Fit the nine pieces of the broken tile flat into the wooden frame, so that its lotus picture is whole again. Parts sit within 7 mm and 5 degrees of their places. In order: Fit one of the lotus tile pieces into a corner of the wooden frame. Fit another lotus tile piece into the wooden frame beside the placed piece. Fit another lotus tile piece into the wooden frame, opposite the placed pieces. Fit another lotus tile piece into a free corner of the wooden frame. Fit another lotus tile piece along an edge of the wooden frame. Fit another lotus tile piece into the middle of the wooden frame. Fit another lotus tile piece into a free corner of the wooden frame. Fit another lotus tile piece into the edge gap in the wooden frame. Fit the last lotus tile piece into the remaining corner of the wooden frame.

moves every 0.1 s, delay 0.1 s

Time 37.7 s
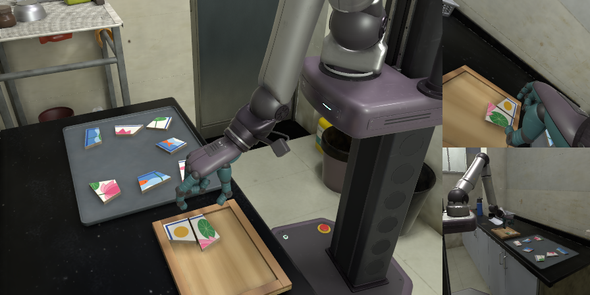C534 R489634405480597488410477464042t515508618i515586619m506543574r490540566l478540559e540504422

R481496565493511509500
R479499573495513508500
R477500577497514506500
R476500579499514504500e464514520
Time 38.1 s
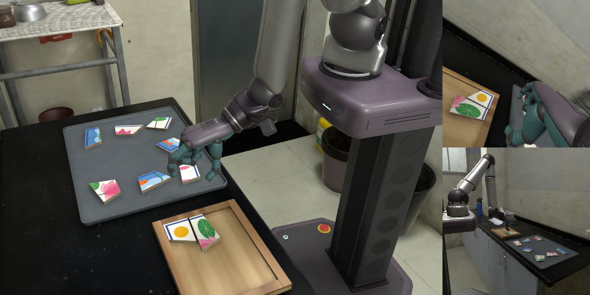C534 R482633427470594485408467478042t515508617i515586619m506543574r490540566l478540559e528508427

R475500579501514502500
R475500579502515500500
R474499579503515499500
R474499580503515499500
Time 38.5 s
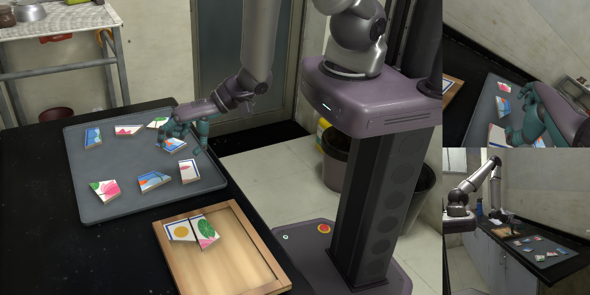C534 R473633453467594492406466493042t515508617i515586619m506543574r490540566l478540559e518511437

R474500580503515497500
R474503580503515495500
R474507579502515492500e482504536
R473512579501515489500e482506537
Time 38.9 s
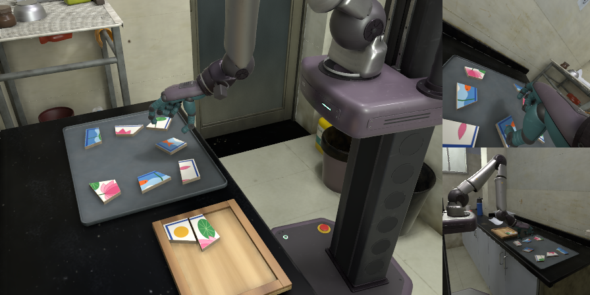C534 R465634480471596500405471508042t515508617i515586619m506543574r490540566l478540559e511512449

R475516574500514487500
R477519567500512485500
R481520555499510485500
R485519542498507486500
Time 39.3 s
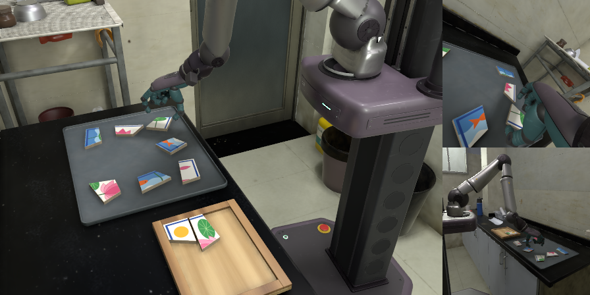C534 R457641502487599502403487522042t515508617i515586619m506543574r490540566l478540559e506514463

R489516530498505488500
R493512518498503491500
R497508509499502494500
hold
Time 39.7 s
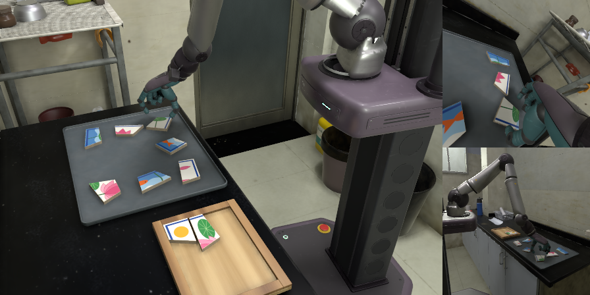C534 R455646510499600500404499527042t515508617i515586619m506543574r490540566l478540559e504515473

hold
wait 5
R501500499
hold
hold
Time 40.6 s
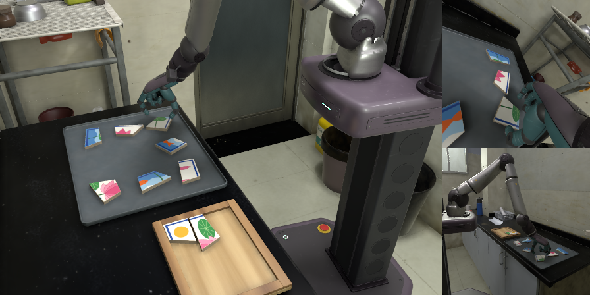C534 R455646510500600500404500527042t515508617i515586619m506543574r490540566l478540559e504516473

hold
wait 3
R501505500499500500500
R501511500
R501516500
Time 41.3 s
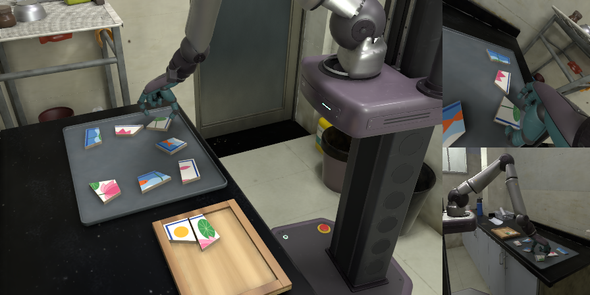C534 R455648510500600500404500527042t515508617i515586619m506543574r490540566l478540559e503517474

R501517500t500502497i500497497
R501514500t500504500i500496500r500500499
R501510501t500502498i500497495r500500499
R500506500t500502498i500499500r500501500
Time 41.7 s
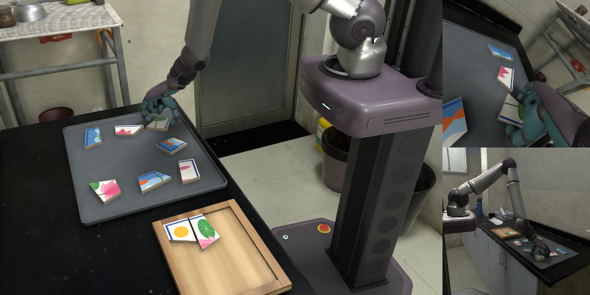C534 R455653510500600499404500527037t515511616i515583617m506543574r490540566l478540559e500521473

R500505500t500504499i500497499m500500499r500500499l501500499
R501504500t500504493i500497493m500500501r500500501l500499500
R501505500t500501499i500499499m500500501
Rt500502501i500498500m500500499r500500499l500500499
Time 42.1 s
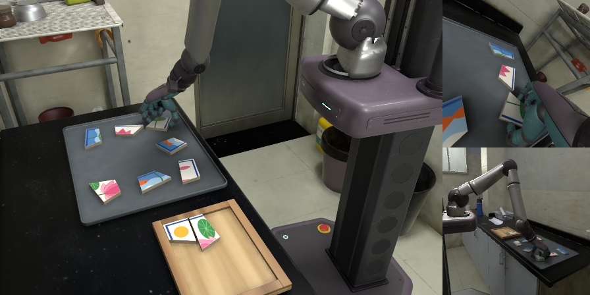C534 R455654510500600499404500527033t515514611i515580612m506543574r490540566l478539559e499523473

Rt500505503i501495503m500500497r500500497l501500497
Ri501495501
Rt500506499i501494498m500500497r500500497l501501497
Rm500500497r500500497
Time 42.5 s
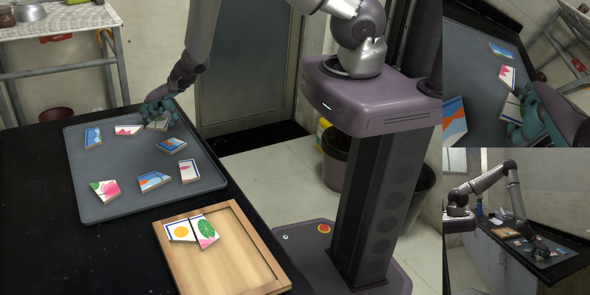C534 R455654510500600499404500527032t515514614i515579615m506543571r490540563l479539556e499523473

Rm500500497l501501498
Rt501506499i501495498m500500497r500500497l500500498
Rm500500497l500500498
hold
Rt501506499i500495498m500500497r500501497l500501498
hold
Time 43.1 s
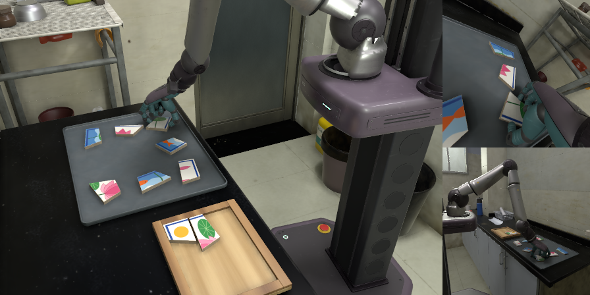C534 R455655510500600499404501527032t515514612i515578612m506544565r490541558l479541552e499523473

R501499500
R501494500t501507499m500501498r499501499l500501499
R501487500
R501479500
R501474499m500501499r500502499e515479499
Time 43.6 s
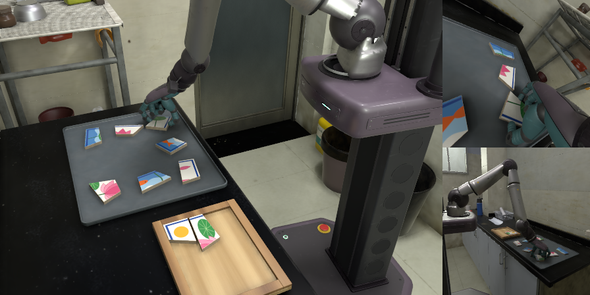C534 R455653510500600499404500527032t516515612i515579612m506544563r490541557l478542551e501520473

R502472496e517476497
R504474490500502500500
R507478482500504500500
R511485472499506500500
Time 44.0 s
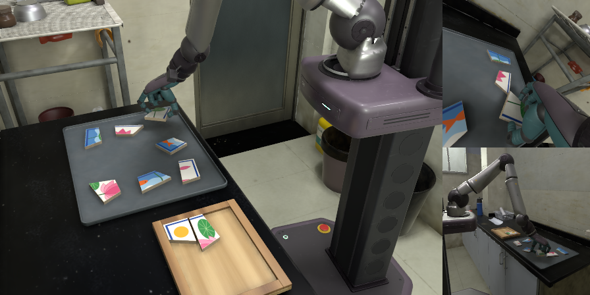C534 R456644508500600499404500528032t516515611i515579612m506545562r490543556l478542551e506513471

R515492461499508500500
R519496449499511499500
R523499438499513499500
R526499430499515499500
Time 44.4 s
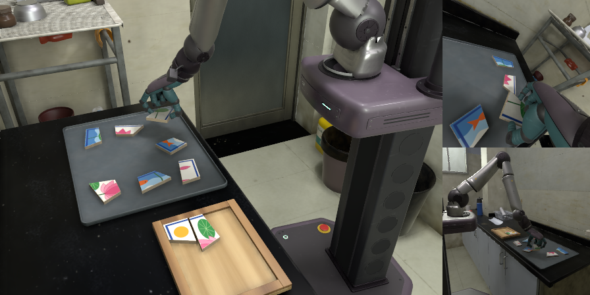C534 R460641495500600498407501537032t516515611i515579612m506545562r490543556l478542551e511511454

R529499425498516499500
R530499422498517499500
R530500420498517499500
R530500419498517499500
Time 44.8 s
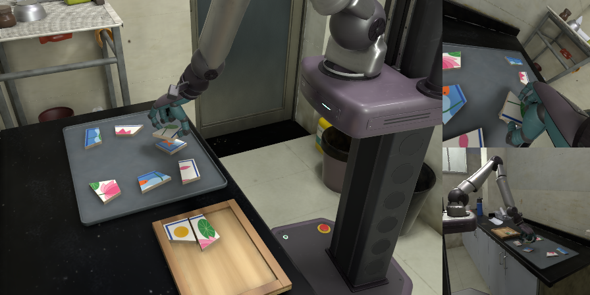C534 R469641470501600496416503554032t516515611i515579612m506545562r490543556l478542551e525513424

R530500418498517499500
R530499417498517499500e586528434
R530499417498517499500e584529448
R530499418498517498500
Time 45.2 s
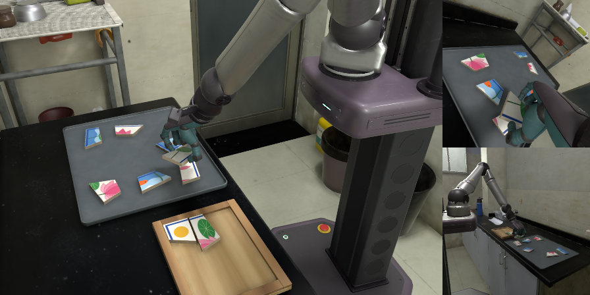C534 R478641443501600494428505570032t516515611i515579612m506545562r490543556l478542551e553521401

R530500419498517498500
R530500420498517498500
R531500420499517498500
R531500420499517497500
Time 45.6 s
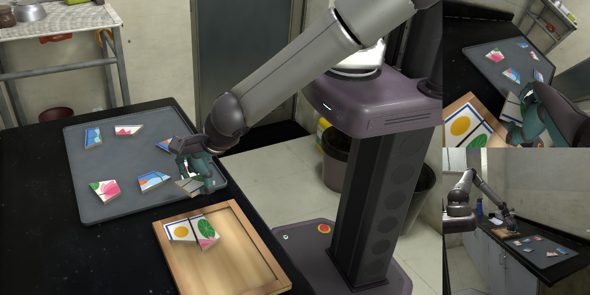C534 R488641416501600492443507582032t516515611i515579612m506545562r490543556l478542551e573530393

R530500421498517497500
R529502425498516497500
R527504430498515498500
R524506438499513498500
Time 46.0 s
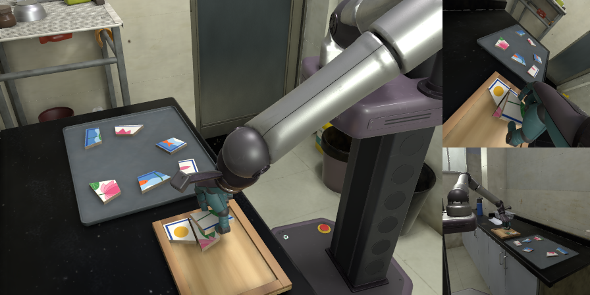C534 R498642387502600490462510592032t516515611i515579612m506545562r490543556l478542551e580537390

R520507447499511498500
R516507459499509498500
R512507470499507498500
R508506481
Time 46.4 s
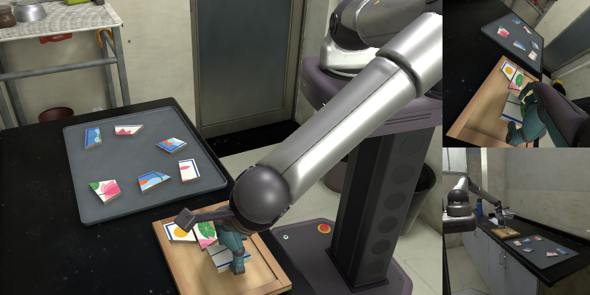C534 R504644372502599490473511596032t516515611i515579612m506545562r490543556l478542551e579544388

R504505490499502500500
R502503496499501500500
hold
hold
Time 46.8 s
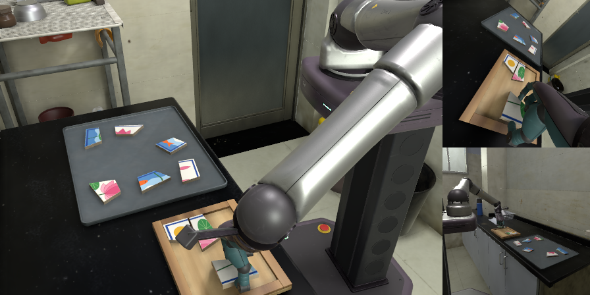C534 R505646368502599489476511596032t516515611i515579612m506545562r490543556l478542551e578545387

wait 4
R500498502
hold
hold
hold
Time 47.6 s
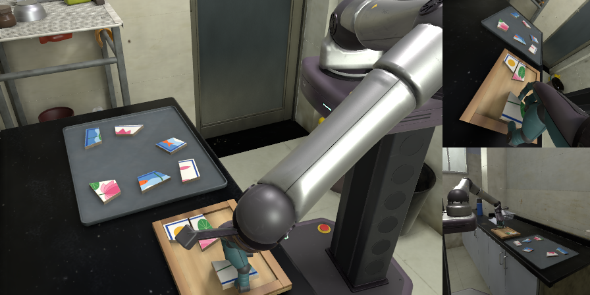C534 R505646369502599489476512596032t516515611i515579612m506545562r490543556l478542551e578545387

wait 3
R499504501500500499500t499506499
R498508501501499498500
R498510501
R499509501
R500507502500500499500
